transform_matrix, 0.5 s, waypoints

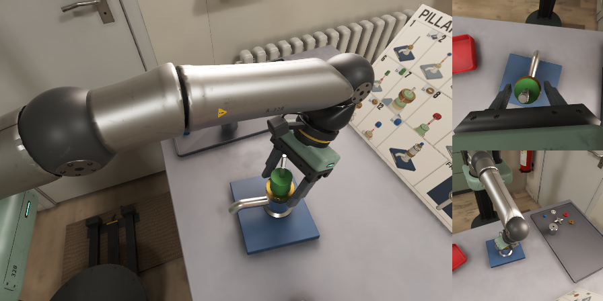R 674 -57 95, -43 -9 -90, -22 98 0, 69. Base. Camera 527 -292 530, 13 63 -76, 95 -31 -9
matrix: -0.878 -0.219 -0.426 0.674 -0.198 0.976 -0.093 -0.057 0.436 0.002 -0.900 0.095; gripper: 0.069
base: 0.000 0.000 0.000

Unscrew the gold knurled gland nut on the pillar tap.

matrix: -0.864 -0.274 -0.422 0.674 -0.248 0.962 -0.118 -0.057 0.438 0.002 -0.899 0.095; gripper: 0.044
